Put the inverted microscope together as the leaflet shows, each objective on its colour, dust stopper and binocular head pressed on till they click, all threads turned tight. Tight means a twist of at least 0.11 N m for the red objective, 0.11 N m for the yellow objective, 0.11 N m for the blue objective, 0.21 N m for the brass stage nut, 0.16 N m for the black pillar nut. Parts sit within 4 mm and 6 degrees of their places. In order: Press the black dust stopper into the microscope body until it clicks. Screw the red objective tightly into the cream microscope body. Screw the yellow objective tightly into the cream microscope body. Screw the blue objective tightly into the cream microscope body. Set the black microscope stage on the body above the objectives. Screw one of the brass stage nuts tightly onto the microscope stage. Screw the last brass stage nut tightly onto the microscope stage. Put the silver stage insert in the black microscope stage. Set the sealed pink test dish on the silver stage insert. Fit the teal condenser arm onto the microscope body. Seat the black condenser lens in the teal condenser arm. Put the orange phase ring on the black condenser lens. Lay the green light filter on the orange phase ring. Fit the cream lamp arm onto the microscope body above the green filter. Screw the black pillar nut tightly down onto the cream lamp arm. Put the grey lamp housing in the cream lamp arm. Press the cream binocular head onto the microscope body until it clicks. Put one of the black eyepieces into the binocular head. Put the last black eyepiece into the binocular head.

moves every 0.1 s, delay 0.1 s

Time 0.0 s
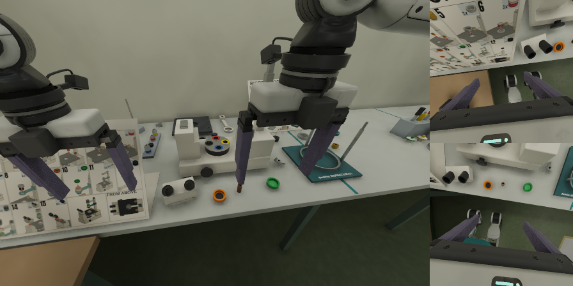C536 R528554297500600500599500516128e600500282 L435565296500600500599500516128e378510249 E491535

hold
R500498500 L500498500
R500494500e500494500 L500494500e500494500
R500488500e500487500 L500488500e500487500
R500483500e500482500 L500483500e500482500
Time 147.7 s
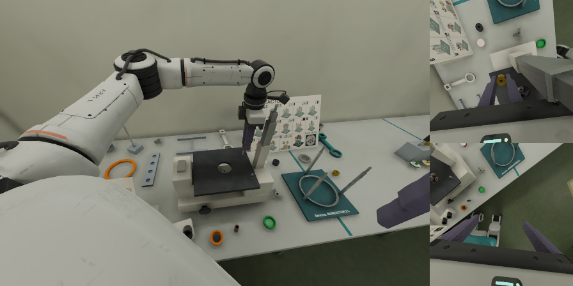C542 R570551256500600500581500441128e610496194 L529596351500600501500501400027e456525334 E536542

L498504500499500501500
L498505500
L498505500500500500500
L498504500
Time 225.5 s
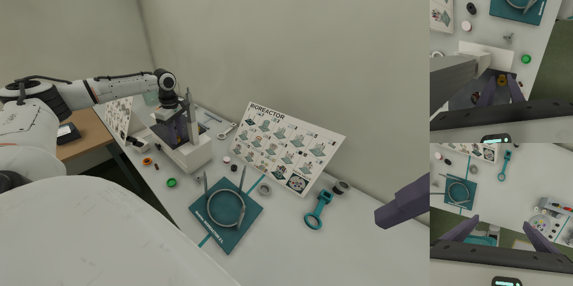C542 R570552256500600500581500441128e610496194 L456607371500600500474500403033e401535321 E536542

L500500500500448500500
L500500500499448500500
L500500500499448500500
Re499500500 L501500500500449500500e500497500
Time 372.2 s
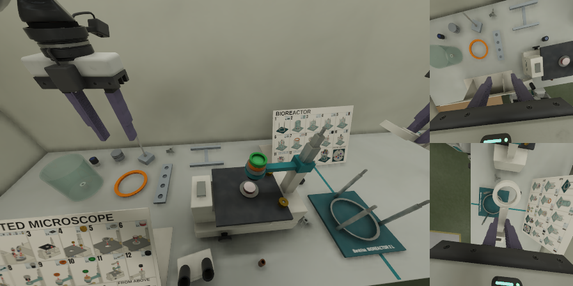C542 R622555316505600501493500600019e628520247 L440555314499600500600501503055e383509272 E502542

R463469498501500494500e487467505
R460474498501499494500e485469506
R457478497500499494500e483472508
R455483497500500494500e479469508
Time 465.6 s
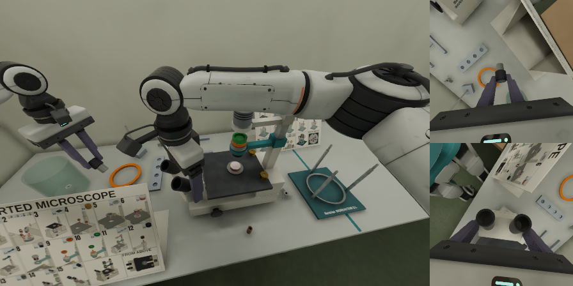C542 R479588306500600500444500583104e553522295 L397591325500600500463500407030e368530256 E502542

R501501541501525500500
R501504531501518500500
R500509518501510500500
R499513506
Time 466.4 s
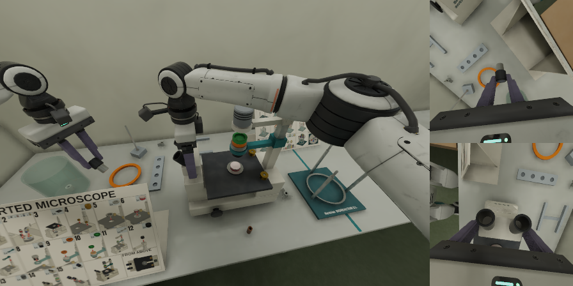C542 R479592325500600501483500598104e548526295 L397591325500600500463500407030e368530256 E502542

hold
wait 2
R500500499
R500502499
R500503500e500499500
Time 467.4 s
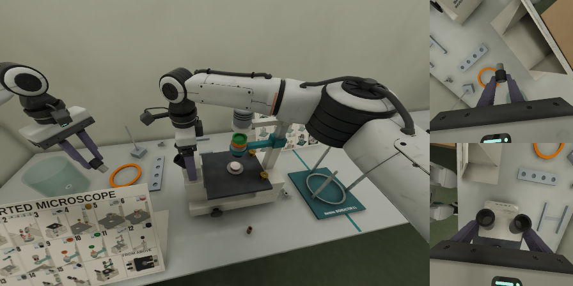C542 R479595325500600500482500598104e548527295 L397591325500600500463500407030e368530256 E502542

R500504500
R500503499
R500503499
R500503500
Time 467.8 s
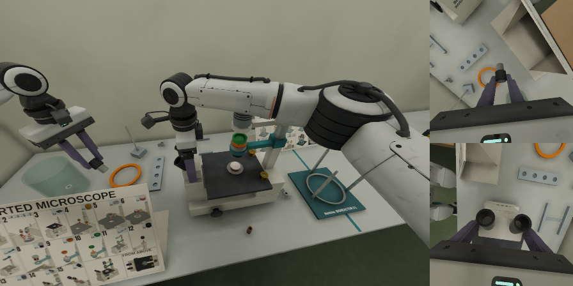C542 R479597325500600501482500598104e548528295 L397591325500600500463500407030e368530256 E502542

R500504500
R500504500
R500504500
R500503500
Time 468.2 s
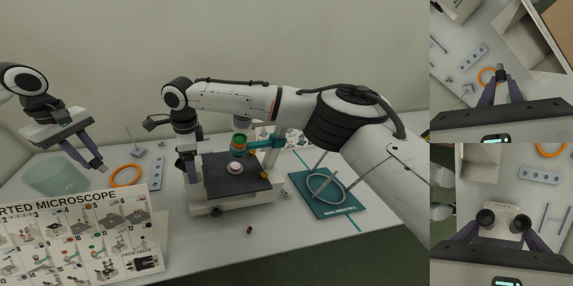C542 R479599325500600500482500598104e548529295 L397591325500600500463500407030e367530256 E502542

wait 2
R500505500
R500508500
R500511500
R500513500
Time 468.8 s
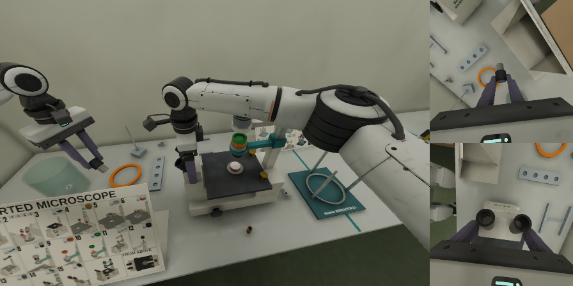C542 R479599326500600500483500598104e547530296 L397591325500600500463500407030e367530257 E502542

R500516500
R500517500
R500518500
R500519500
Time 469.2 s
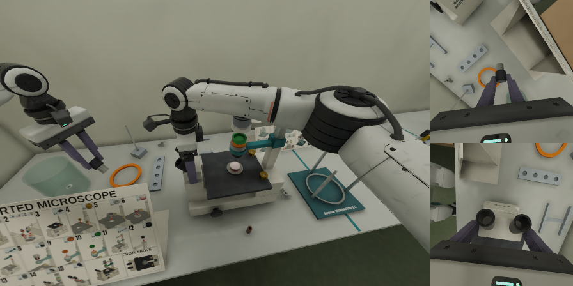C542 R478599326500600500483500598104e547530296 L397591326500600501463500407030e367530257 E502542

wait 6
R500519500
hold
hold
hold
hold
hold
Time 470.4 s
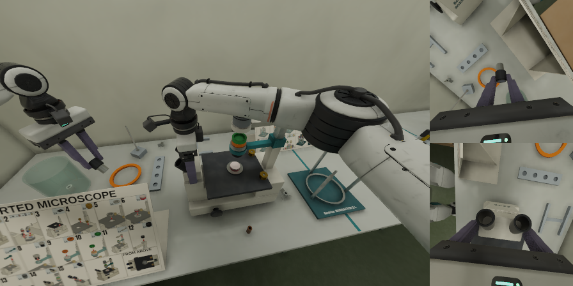C542 R478599326500600501483499598104e547530296 L397591326500600501463501407030e367530257 E502542

hold
R500520500
hold
R500519500
hold
hold
R500519500
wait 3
R500516500
R500512500
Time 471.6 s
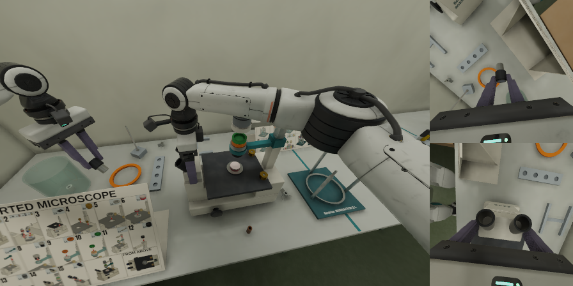C542 R479600326500600500483500598104e547530296 L397591326500600501463500407030e367530257 E502542

R500508500
R500505500
R500504500
hold
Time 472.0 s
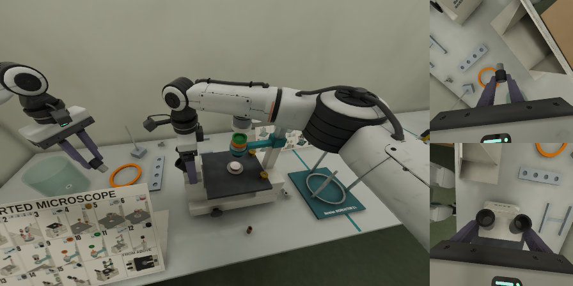C542 R479599325500600500483500598104e548530296 L397591325500600500463500407030e367530256 E502542

hold
R500499500500500500500
hold
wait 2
R500500500500500500522
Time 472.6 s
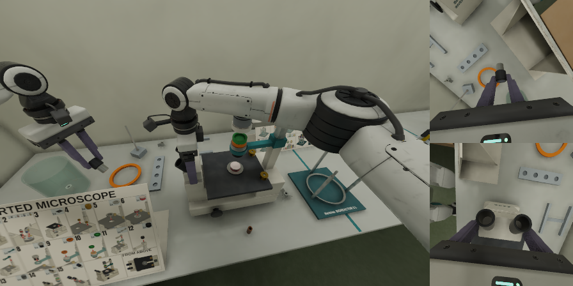C542 R479599325500600500483500598104e548530295 L397591325500600500463500407030e368530256 E502542

hold
hold
hold
hold
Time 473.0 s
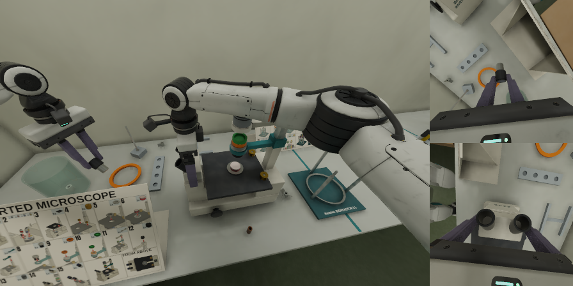C542 R479599325500600500483500598126e548530296 L397591325500600500463500407030e368530256 E502542

hold
R500495500 L509496498501499501500
R500487500 L521491497503497502500
R500477500 L532486495504496503500
R501472499 L540483493504496503500
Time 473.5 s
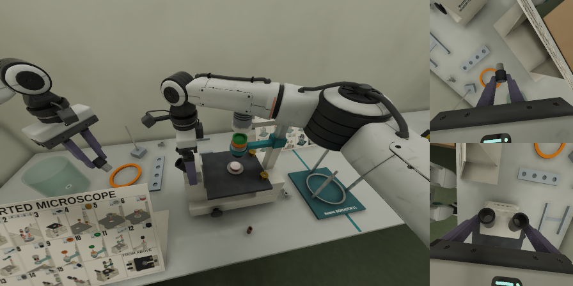C542 R479593325500600500483500598126e548527295 L405588324497600504466503406030e368529258 E502542

R508473497 L544481492505495503500
R517477495 L545481492505494504500
R528477491e530485499 L545481492505494504500e517484523
R537475486 L546480493505495503500e521481525
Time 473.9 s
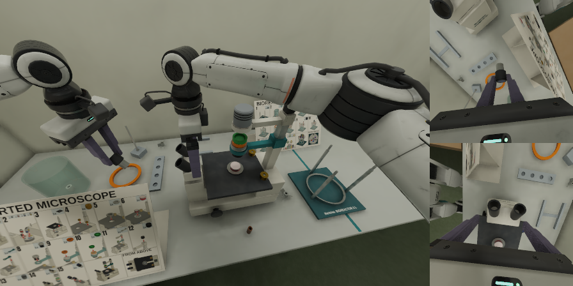C542 R486582323500600500483500598126e556521295 L425579320490599512474509404030e374523266 E502542

R539477478 L545480492505495503500e526480527
R537481469 L545481492505494504500e530479528
R531488461 L545481492505494504500e535478528
R525495455 L544481492506495503500e538477525
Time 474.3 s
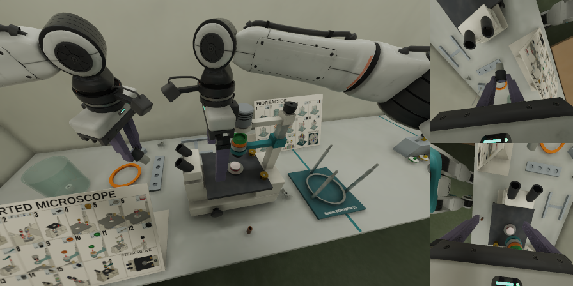C542 R500574312499600501483499598126e571517293 L443571317483597518480515403030e383516275 E502542

R525499453499500499500 L539485494505495503500e536473517
R528500456 L533492495503496502500e533475512
R536500467 L524501498502498501500e524487509
R545501480 L515508500
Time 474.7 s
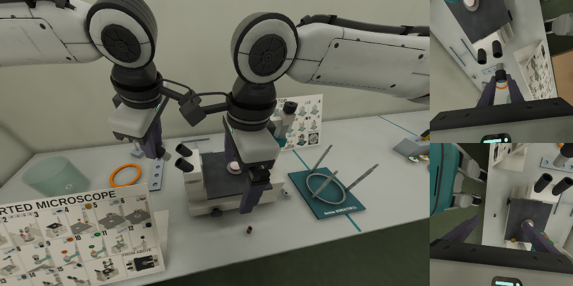C542 R513573293500600502483498598126e585515289 L459566315477595523486521403030e400505284 E502542

R550501494 L507507501
R551501506
R552501511 L500500500
R552500513
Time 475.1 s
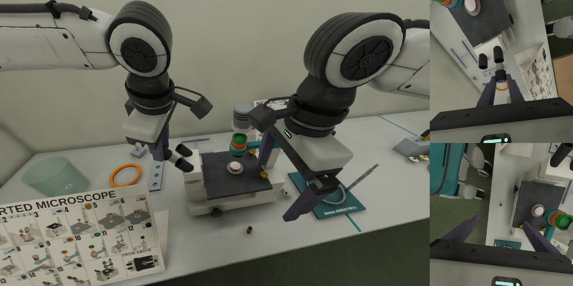C542 R535573292500600501483499598126e605519278 L462568315477594524486521403030e403505286 E502542

R550500513
R547500513e527507470
R537501510
R524500506
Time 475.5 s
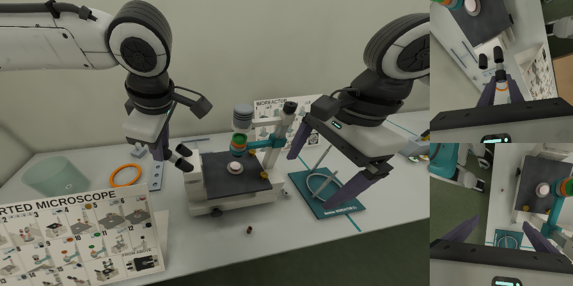C542 R556573298499600500483500598126e620524264 L462568315478594524486521403030e403505286 E502542

R512500503
hold
hold
hold
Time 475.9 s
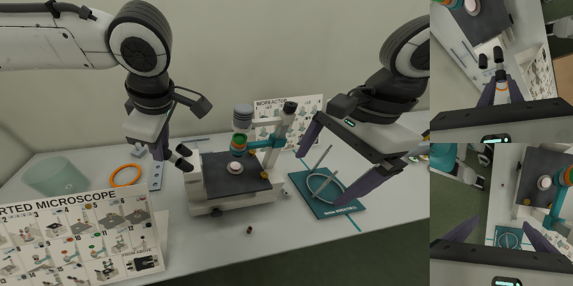C542 R561573299500600500483500598126e623525260 L462568315477594524486521403030e403505286 E502542

hold
hold
L502502500
L503504501501499500500
L503504501
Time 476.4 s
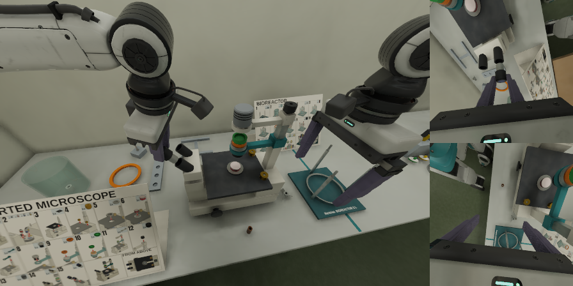C542 R561573299500600500483500598126e623525261 L463569315477594524486521403030e404505286 E502542

L503504500
L503504500
L504504501
L504504501
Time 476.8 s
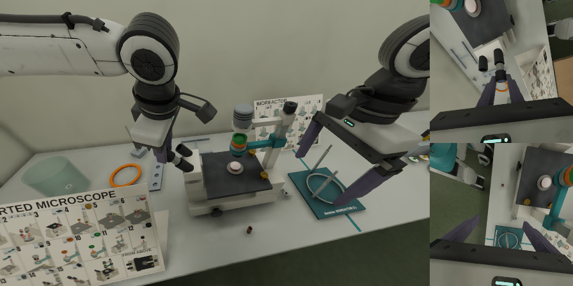C542 R561573299500600500483500598126e623525261 L464571315477594524487522403030e405506287 E502542

L503504501
L503504500
L504504501
L504505501
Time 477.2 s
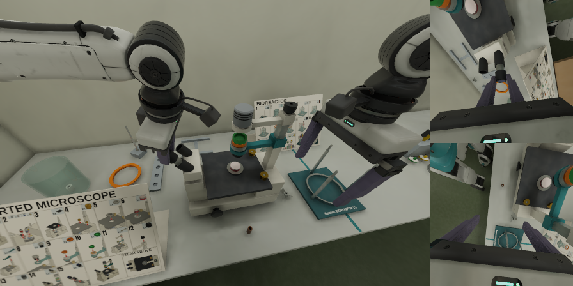C542 R561573299500600500483500598126e623525261 L466573315477594524487522403030e407506288 E502542

L503504501
L503504501
L503504501
L503504501
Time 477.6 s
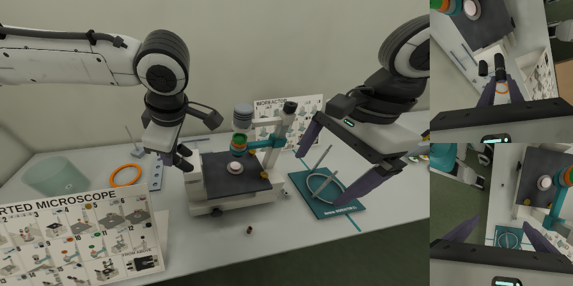C542 R561573299500600500483500598126e623525261 L467575316477594524487522403030e408507289 E502542

L503504501
L503504501
L503504501
hold
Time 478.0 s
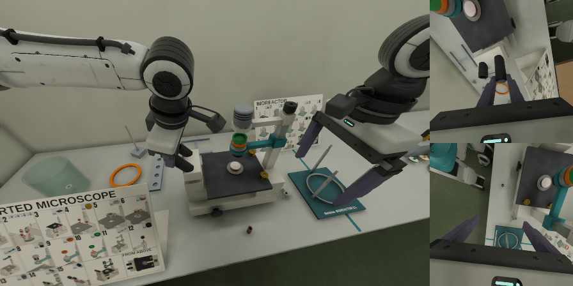C542 R561573299500600500483500598126e623525261 L468576316477594524487522403030e409508290 E502542

hold
hold
L501500501500500500500
hold
hold
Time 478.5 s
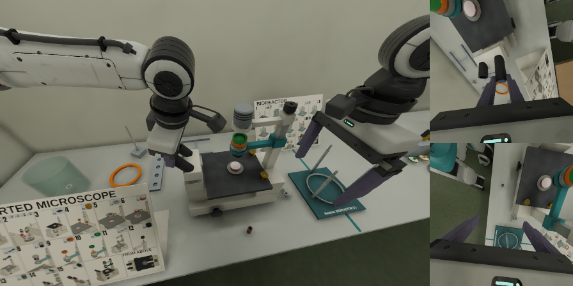C542 R561573299500600500483500598126e623525261 L468576316476594524486521403030e409508290 E502542

hold
L500500500500500500500
hold
hold
hold
L500500500500500500511
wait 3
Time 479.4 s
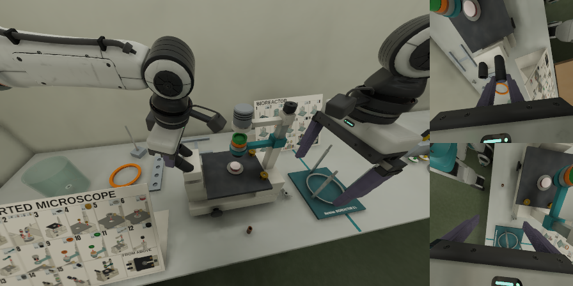C542 R561573299500600500483500598126e623525261 L468576316476594524486521403040e409508290 E502542

hold
hold
L495493499500500499500
L491485498500501499500
L491482494498505498500
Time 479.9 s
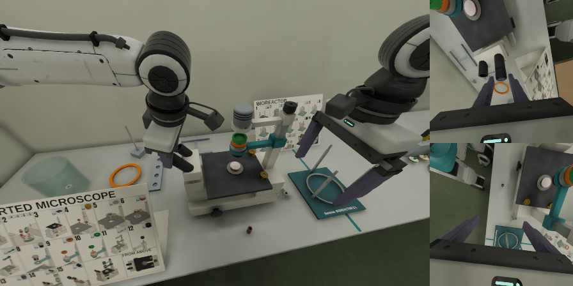C542 R561573299500600500483500598126e623525260 L466574316477594524486521403041e408508289 E502542

L495481490494510496500
L498479486490517495500
L500477482487522493500
L500477481487522492500
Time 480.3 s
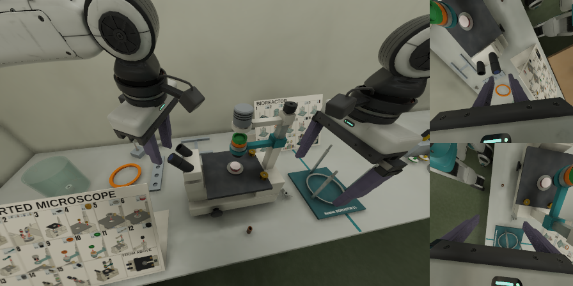C542 R561573299500600500483500598126e623525260 L464564310488598517468512406041e400507285 E502542

L500478482488521493500
L500483486490516495500
L500490491493511497500
L500495496e499498498
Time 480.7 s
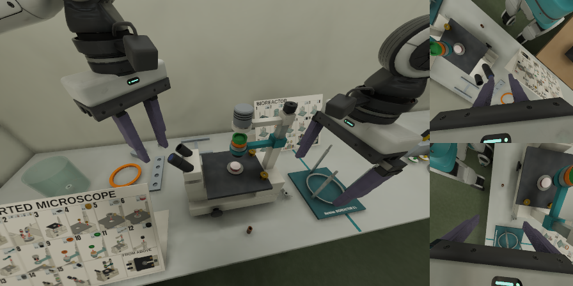C542 R561573299500600500483500598126e623525260 L464556303501600501442501418041e395509282 E502542

L500498498499501500500
L500500499500500500500
hold
B499500501
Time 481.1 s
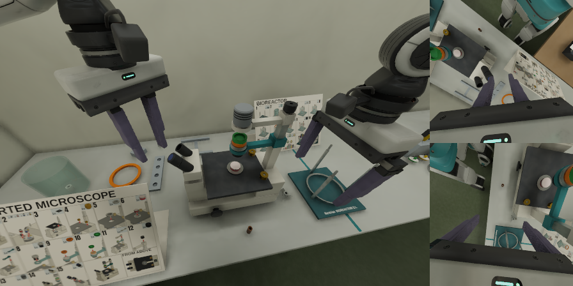C542 R561573299500600500483500598126e623525261 L464555302501600500441501419041e394508282 E502542

B491500511
L500500500 B478499528
R499499498 B465499543
R498498498 B460499550
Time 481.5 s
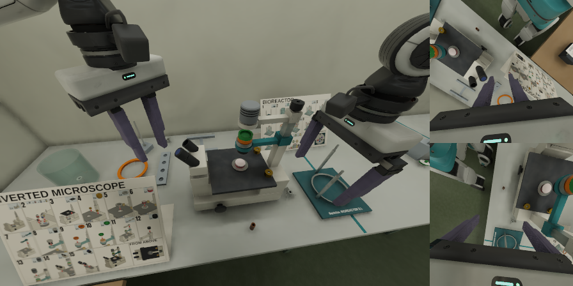C543 R561573299500600500483500598126e623525260 L464555303501600500441500419041e394508281 E502542

L499499498 B463499546
B474499532
hold
R502502501 L502501503 B503499493
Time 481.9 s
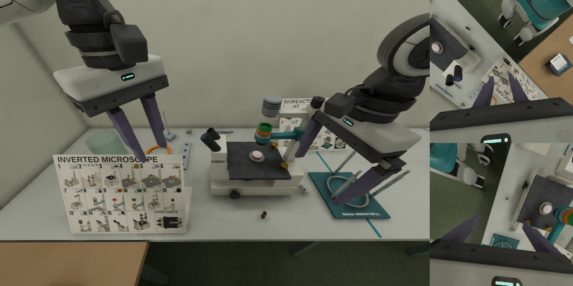C542 R561573299501600501483500598126e623525262 L464555303501600501441501419041e395508283 E502542

R502502502 B511499476
B517500461
L501500500 B522499449
R501500500 L501500501 B525499440
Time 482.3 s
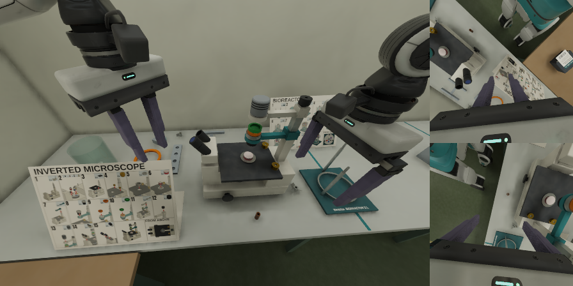C542 R561573299500600500483500598126e622525262 L464555303501600501441501419041e393508279 E502542

B527498434
L501500500 B527498432
B526498435
B524499441
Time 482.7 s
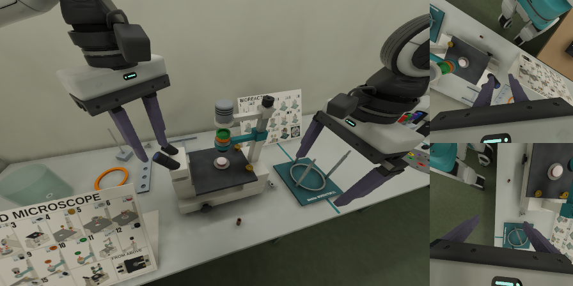C542 R561573299500600500483500598126e621525262 L465555303501600500441501419041e393508278 E502542

B520499451
B514499464
B508500479
R499499499
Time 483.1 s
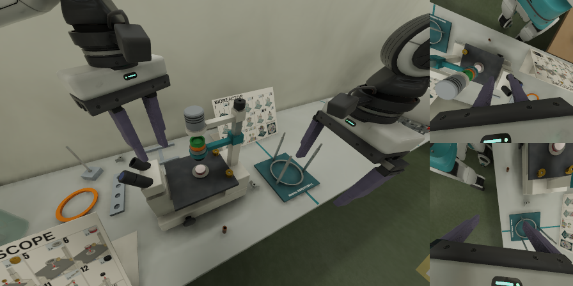C543 R561573298500600500483500598126e622525260 L465555303501600500441500419041e394508280 E502542

R498499500 L498500499
hold
hold
hold
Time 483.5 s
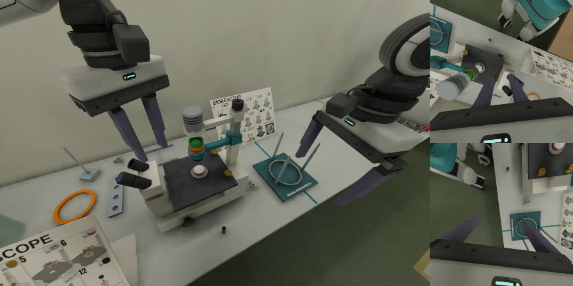C542 R561573299500600500483500598126e623525261 L464555303501600500441501419041e395508282 E502542

hold
hold
L500493509500493500500
L500485520500485500500e507486498
L500480532500477500500e513479498
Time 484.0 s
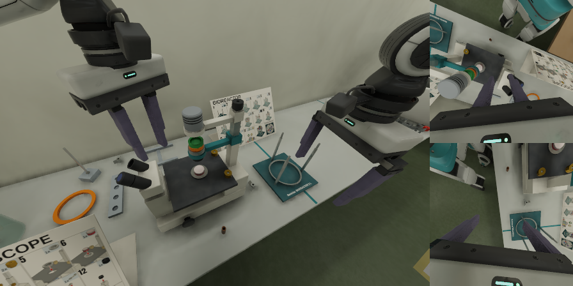C542 R561573299500600500483500598126e623525261 L464554304501600500445501417041e395508282 E502542

L499478541500471500500e519482503
L499482548500468500500e523488508
L499490551500466500500e526493511
L499500551501466501500e527498512
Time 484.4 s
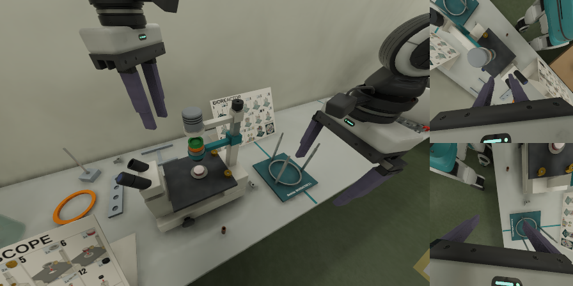C542 R561573299500600500483500598126e623525261 L464545322501600499484500401041e403500283 E502542

L499511548501465501505e526503513
L500525539501464500500e518509512
L499537530501465500509e509514511
L499546520501466500500e500517509
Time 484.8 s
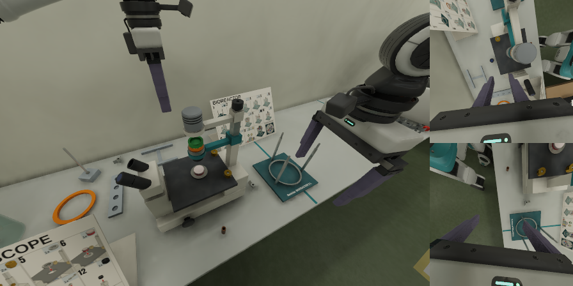C542 R561573299500600500483500598126e623525261 L464549342500600499537499407046e414501289 E502542

L500551513501467500505e496518507
L500553509501468500500e495519506
L500553509500468500504e497520506
L500552509500468500500e500520507
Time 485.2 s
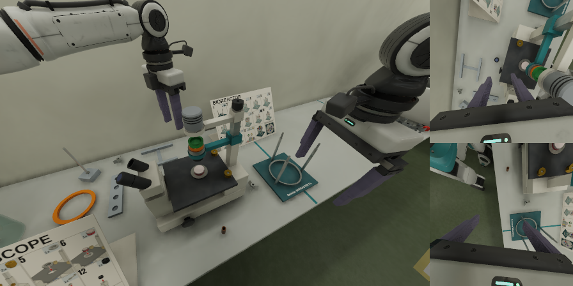C542 R561573299500600500483500598126e623525261 L464574349500600500582500442059e414512293 E502542

L500552509500468500505e502521507
L500553509501468500500e504521507
L500553509501468500505
L500552509500468500500
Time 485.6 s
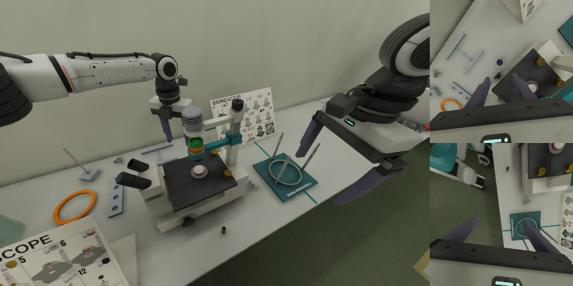C542 R561573299500600500483500598126e623525261 L463598353500600500599500489069e416522297 E502542

L500551509500468500503
L499547508501473500500
L500541506501479500500e510520504
L500532504500487500500e509515502
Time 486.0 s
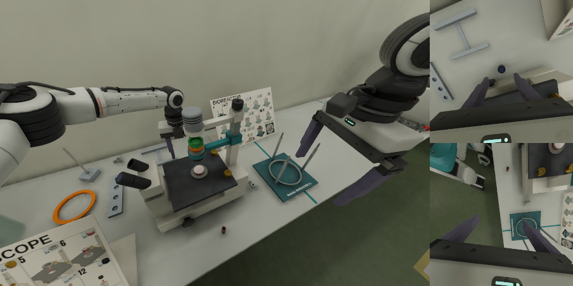C542 R561573299500600500483500598126e623525261 L463618356500600500596500529072e420531299 E502542

L500522502500494500500
L500512501
L500504500
hold
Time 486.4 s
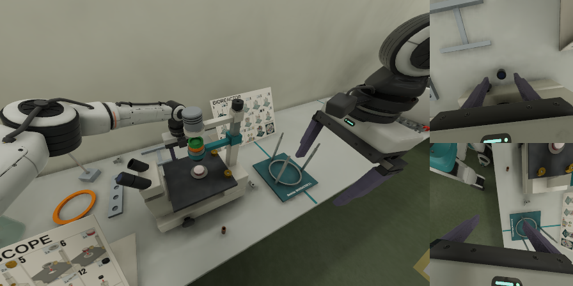C542 R561573299500600500483500598126e623525261 L463629358500600499591501541072e423537300 E502542

hold
hold
L500507500
L500515500501500499495
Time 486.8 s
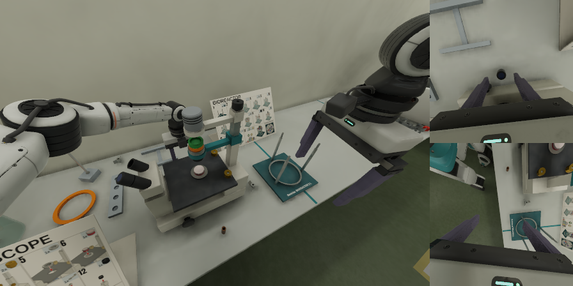C542 R561573299500600500483500598126e623525261 L463629358500600500591500541072e423537300 E502542

L500520500
L499520500500500500474
L500517500
L500512500
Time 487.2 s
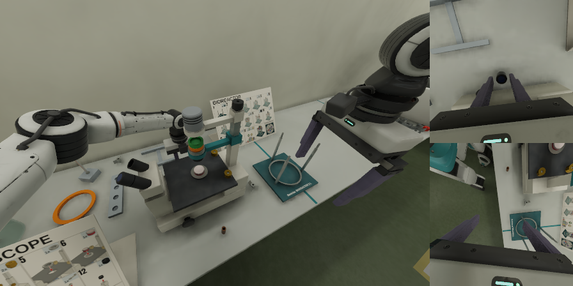C542 R561573299500600500483500598126e623525261 L463637358500600500591500541046e424541300 E502542

L500507500
hold
hold
L500499500500500500475
hold
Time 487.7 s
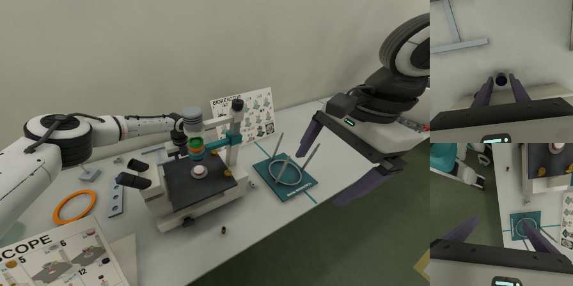C542 R561573299500600500483500598126e623525261 L463640358500600500591500541046e425544300 E502542

hold
hold
hold
hold
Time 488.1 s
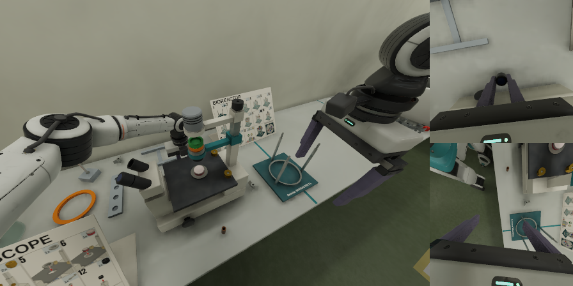C542 R561573299500600500483500598126e623525261 L463640358500600500591500541030e425544300 E502542

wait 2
L500493500
L500484500
L499476499501500498500e488482499
L498470496501500497500e481477497
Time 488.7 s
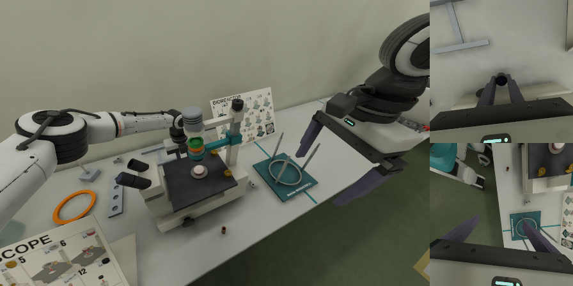C542 R561573299500600500483500598126e623525261 L463635358501600501591499541030e423542300 E502542

L496461494502500496500e474474493
L496455493502500494500e469474489
L495452492502500493500e469475487
L494451492502500493500e471475485
